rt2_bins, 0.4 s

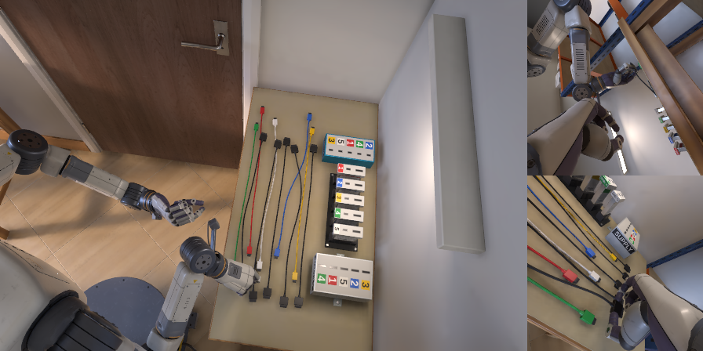R 352 -373 831, -17 -8 -98, 37 -93 1, 9, tips 17 31 106, 19 66 107, 6 44 63, -10 43 56, -22 41 51. L 474 -162 882, 71 -68 19, 70 64 -32, 0, tips 15 -38 122, 16 -59 124, 6 -44 73, -10 -40 65, -21 -39 59. Base. Camera 207 -480 2000, 37 17 -91, 50 -86 4

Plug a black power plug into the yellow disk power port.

0 157 134 139 135 77 165 255 128 128 128 128 128 128 128 128 128 128 128 128 128 128 128 115 130 143 110 136 114 234 128 131 129 128 126 129 129 128 128 129 128 128 128 128 129 128 128 128
